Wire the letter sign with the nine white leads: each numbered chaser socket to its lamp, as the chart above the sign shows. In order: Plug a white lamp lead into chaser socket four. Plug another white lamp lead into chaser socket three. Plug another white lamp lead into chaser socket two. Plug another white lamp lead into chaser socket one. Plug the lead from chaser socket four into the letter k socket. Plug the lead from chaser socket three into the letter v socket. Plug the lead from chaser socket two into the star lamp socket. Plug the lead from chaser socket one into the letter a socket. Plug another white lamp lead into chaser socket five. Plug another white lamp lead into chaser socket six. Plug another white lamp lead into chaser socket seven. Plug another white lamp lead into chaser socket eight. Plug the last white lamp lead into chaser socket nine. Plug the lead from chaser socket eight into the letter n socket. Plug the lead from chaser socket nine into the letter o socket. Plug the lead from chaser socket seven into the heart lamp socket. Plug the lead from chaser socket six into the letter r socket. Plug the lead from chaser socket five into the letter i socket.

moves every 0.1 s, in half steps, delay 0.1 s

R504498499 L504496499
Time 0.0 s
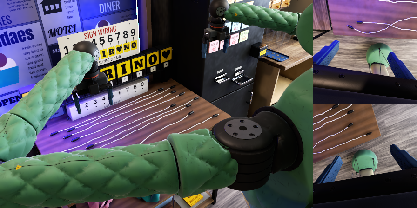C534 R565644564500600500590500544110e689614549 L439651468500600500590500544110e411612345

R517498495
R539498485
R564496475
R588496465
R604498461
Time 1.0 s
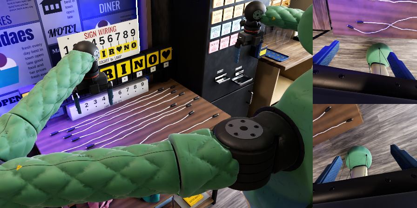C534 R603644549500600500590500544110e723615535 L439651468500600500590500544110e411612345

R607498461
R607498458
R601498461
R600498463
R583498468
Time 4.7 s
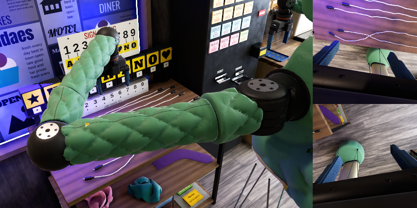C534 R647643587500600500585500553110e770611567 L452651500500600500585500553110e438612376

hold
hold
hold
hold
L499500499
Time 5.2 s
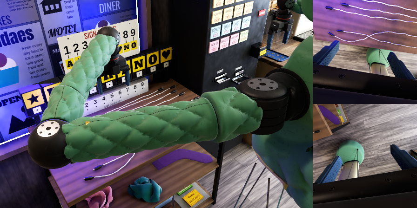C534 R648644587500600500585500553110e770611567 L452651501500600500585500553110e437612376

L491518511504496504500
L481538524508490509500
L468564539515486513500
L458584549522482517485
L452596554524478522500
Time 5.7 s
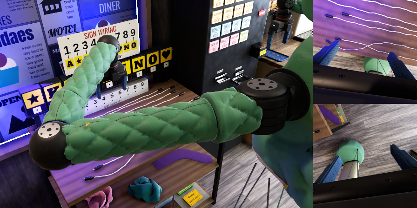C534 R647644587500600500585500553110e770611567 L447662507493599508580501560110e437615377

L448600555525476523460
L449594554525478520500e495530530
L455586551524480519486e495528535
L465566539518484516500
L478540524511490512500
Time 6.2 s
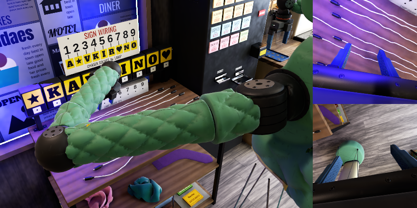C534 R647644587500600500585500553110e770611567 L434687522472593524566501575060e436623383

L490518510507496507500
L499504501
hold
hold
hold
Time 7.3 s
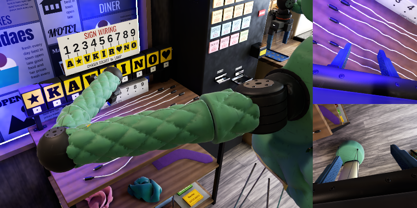C534 R647644587500600500585500553110e770611567 L432691525467591527564500577060e436625385

L492504497500490500497
L480512494500478500500
L469520491500466500500
L459526489500454500492
L455530491500448500500
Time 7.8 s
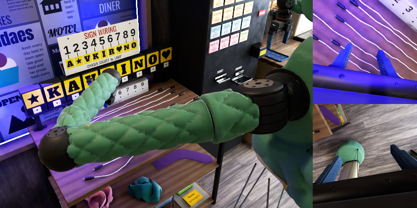C534 R647644587500600500585500553110e770611567 L426695524463591520548500588049e436627387

L456530489500448500496
L456528486500448500500e498518541
L458528488501448501495e498516544
L458528488500448503500e498518547
L458530488499448501496e499522548
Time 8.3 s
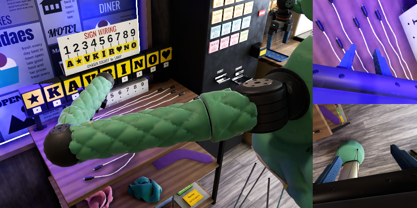C534 R647644587500600500585500553110e770610567 L414704521458591501501500600040e436631395

L459530489500448500500
L461530488500448500496
L461530488500448500500
L462526489500454500500
L472520491499466501500
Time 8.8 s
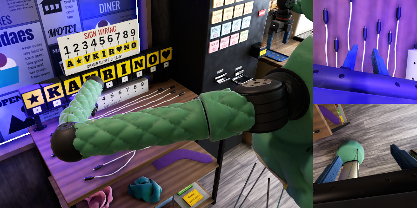C534 R647644587500600500585500553110e770610567 L403713519463591481454500589032e436636405

L482512493499476501500
L492504497501488501500
L497498497501496501497
L501496499500500500497
L501496499
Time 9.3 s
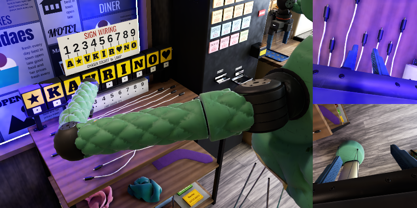C534 R647644587500600500585500553110e770610567 L399716517466591475440500580029e436639408

hold
hold
L493514493e500500511
L485532484e501508510
L478544480
L478550480
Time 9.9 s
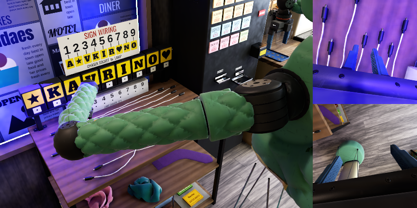C534 R647644587500600500585500553110e770611567 L397719516466591475441500580029e436639408

L482544484501500501500
L490534487
L496522493
L500510497500500500471
L501504499
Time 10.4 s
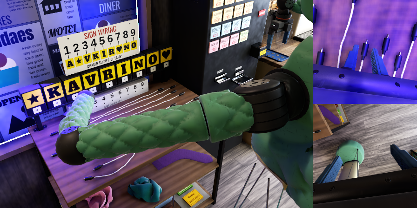C534 R647644587500600500585500553110e770611567 L393730513466591475440500580029e437643408

hold
hold
hold
hold
L501474499
L503448503500502500500
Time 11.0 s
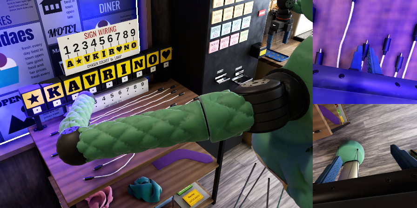C534 R647644587500600500585500553110e770611567 L393731513466591475440500580013e437643408

L512434516500516500500e494476506
L523436533500532500500
L532452547500544500500
L538472555500550500500
L540484556500552500500
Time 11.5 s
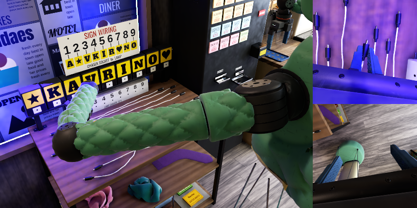C534 R647644587500600500585500553110e770611567 L397717520461591483459500591013e436638407

L538486557500554500500e500496520
L538488555501552499500e500496523
L540488556501552499500e500498523
L543494559501554501500
L545496562501554501500
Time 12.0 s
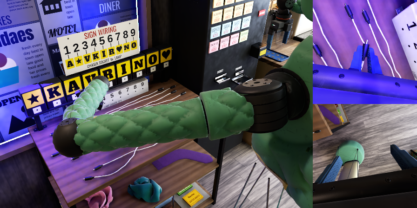C534 R647644587500600500585500553110e770611567 L408714535458591503507500600013e436636410

L548502565501554499500
L545506565501554499500
L547512566500554500500e505512545
L548518568500554500500e505510548
L544520566501550499500e506512552
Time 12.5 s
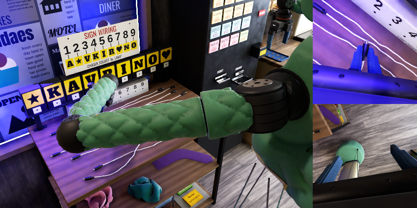C534 R647644587500600500585500553110e770611567 L421716553465591523555500583013e436638417

L534518564501544499500
L514516555500528500500
L496514548501516501500
L484510538503508500500
L481506529
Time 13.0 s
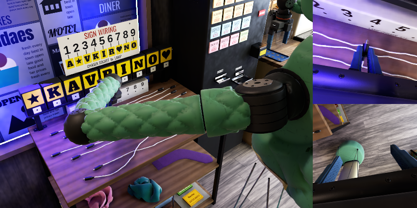C534 R648644588500600500585500553110e770611567 L427721570474591533580500560013e438641428

L485502517500500500500
L496498504
hold
hold
hold
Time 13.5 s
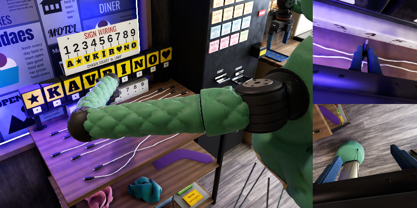C534 R648644587500600500585500553110e770611567 L424723574475591534581500559013e439642432

hold
L500500500
L498502504
L497502506
L494500506
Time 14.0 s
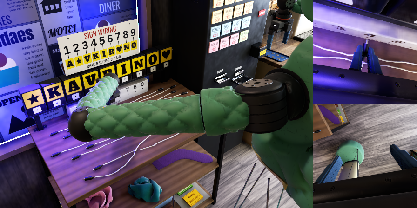C534 R648644587500600500585500553110e770611567 L424723575475591534581500559013e439643433

L494498506
L493496507
L491498508
L491498508e505500526
L491498511
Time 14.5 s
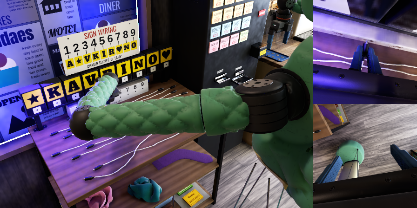C534 R648644587500600500585500553110e770611567 L423724577475591533581500559013e440643435

L490498513
L488498511
L493498507
hold
hold
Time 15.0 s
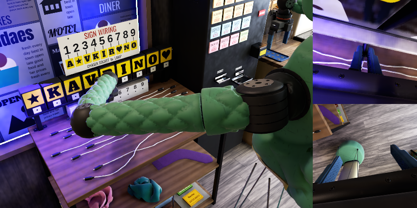C534 R648644587500600500585500553110e770611567 L422724578476591533581500559013e440642437

L497498500
L502498496
L503498494
hold
hold
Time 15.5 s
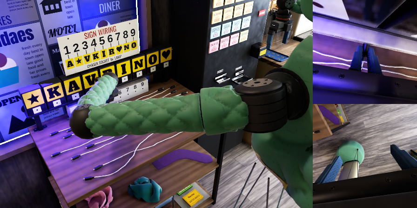C534 R647644588500600500585500553110e770611567 L422724578475591534580500559013e440642436

L503496497500502500517
hold
hold
L502498496
L503488492
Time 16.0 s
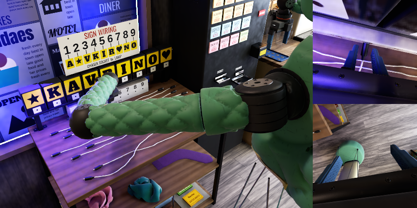C534 R648644587500600500585500553110e770610566 L422723578475591534581500559030e440642436

L509468486
L512452466500492500500
L511450439500482500500
L499460426500470500500e490482455
L478476427501458499500e494488470
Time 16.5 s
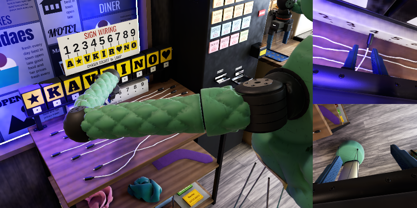C534 R648644587500600500585500553110e770610566 L424714568472591532575500566030e438639428

L462490434500450500500
L459494437499448499500
L458494435500448500500
L458494435500448500500
L458496435500448500500e499498496
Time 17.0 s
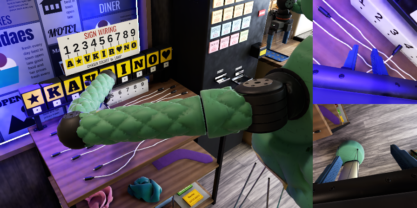C534 R647644588500600500585500553110e770611567 L415712551461591516538500593030e436637418

L456496440500448500500
L456498442499448501500
L456504445499450501500
L452504447500448500500
L450504448500448500500
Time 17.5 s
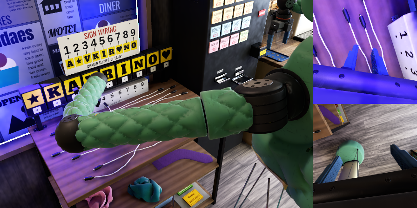C534 R647644587500600500585500553110e770611567 L402713536458591496490500599030e436637414

L450506448500448500500e503508514
L453508454500452500500e502508520
L460506461500460500500e502508520
L474506473500472500500e502508517
L485502484499484501500
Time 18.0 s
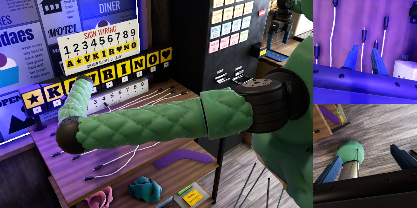C534 R647644587500600500585500553110e770610567 L390715524464591479449500586030e436638414

hold
L500496500500498500500
hold
hold
L493514493
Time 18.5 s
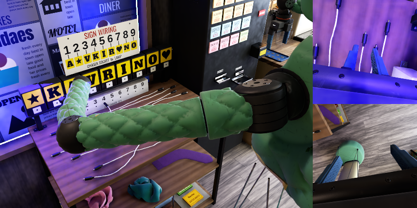C534 R647644587500600500585500553110e770611567 L388715523465591476444500583030e436638415

L483532485
L478546483500498500500
L478550483
L482546484
L486534488
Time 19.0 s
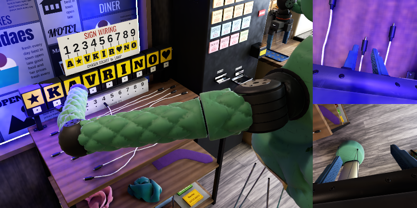C534 R647644587500600500585500553110e770611567 L383727520466591476444500583030e437642415

L494520494
L500512497500498500470
hold
hold
hold
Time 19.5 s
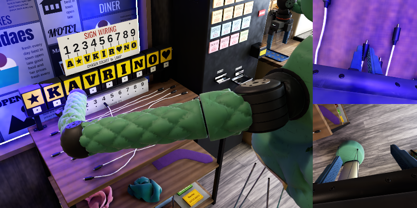C534 R647644587500600500585500553110e770611567 L382731519466591476443500582013e438645416

hold
hold
L502476496e498490507
L504450499500504500500e496482501
L514432509501516501500e493476498
L528432520500530500500
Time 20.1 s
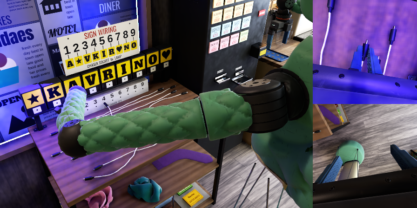C534 R647644587500600500585500553110e770611567 L382725519465591477445500584013e437642415

L539450529500542500500
L543472533500550500500
L545484535500552500500
L545486535500554500500
L545488535501552499500e499494501
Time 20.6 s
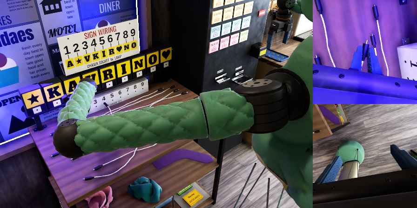C534 R647644587500600500585500553110e770611567 L393715528458590493485500599013e436637409

L546490536501552499500e498494504
L547492541500552500500e500498508
L547498543500552500500
L547502549500552500500
L544508552501552499500
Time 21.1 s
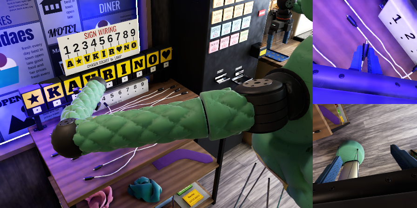C534 R647644587500600500585500553110e770610567 L406714539460591514534500594013e436635408

L543514556501552499500
L541518557500552500500e502510540
L537520559500550500500
L528518559501542499500
L512518553501528499500
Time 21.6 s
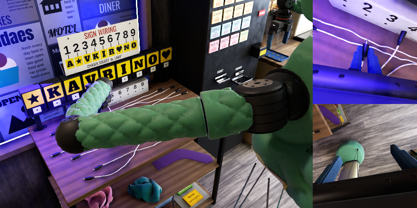C534 R647644587500600500585500553110e770611567 L416719555471591531573500568013e436637414

L493514548501516501500
L482510539501508501500
L481506529
L488502514
L497498503500500500500
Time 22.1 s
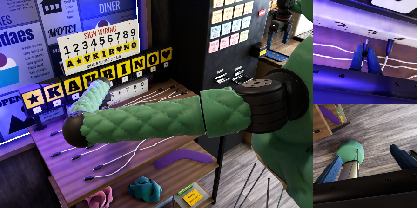C534 R647644588500600500585500553110e770611567 L414723566475591534581500559013e438641424

hold
hold
hold
hold
hold
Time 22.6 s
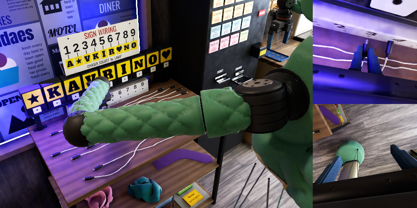C534 R648644587500600500585500553110e770611567 L414723566475591534581500559013e438641425

L499498501
L498500504
L498500507
L496498507e504500524
L496496507
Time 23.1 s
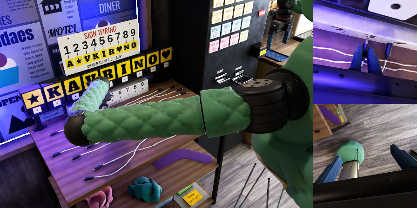C534 R648644587500600500585500553110e770611567 L413724568475591534581500559013e438642426

L496496507
L493496507
L491496508
L490496513
L490498513
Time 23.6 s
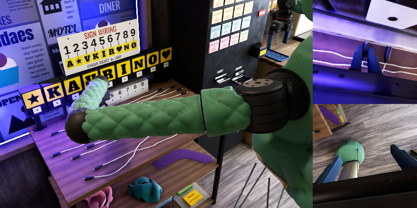C534 R648644587500600500585500553110e770611567 L412724569476591533581500559013e438641429

L490498510
hold
hold
L497496500
L502496496
L503496494
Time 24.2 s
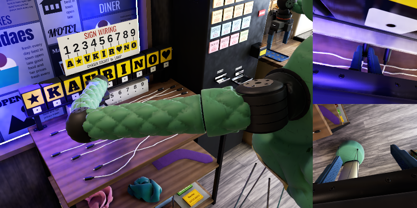C534 R648644587500600500585500553110e770611567 L411724570475591533581500559013e438641430

hold
hold
L503496497500500500517
hold
hold
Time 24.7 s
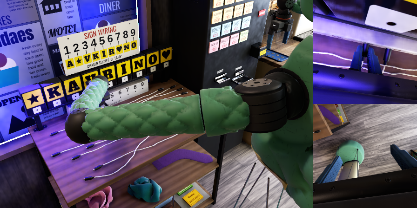C534 R648644587500600500585500553110e770610566 L411724570475591534581500559013e438641429

hold
hold
L500498497
L504488493
L509468486
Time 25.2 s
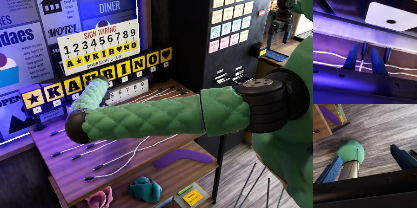C534 R648644587500600500585500553110e770611567 L412724570475591534581500559030e438641429

L513452468500494500500
L520448445500482500500
L511460434500468500500e492480463
L496476440500456500500
L483490450500450500500
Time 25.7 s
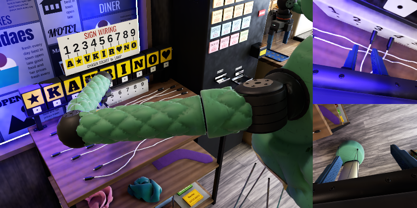C534 R648644587500600500585500553110e770611566 L415713558469590529569500572030e436636419

L478496451499448499500
L478494451499448499500
L478494454500448500500
L475496457500448500500e501502513
L471498461500446500500
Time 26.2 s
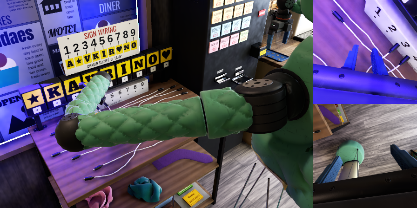C534 R647644587500600500585500553110e770611567 L409712546460591512527500596030e436636415

L468498467500448500500
L465504470500448500500
L461504477499448501500
L458504479499448501500
L458504485500450500500e506508550
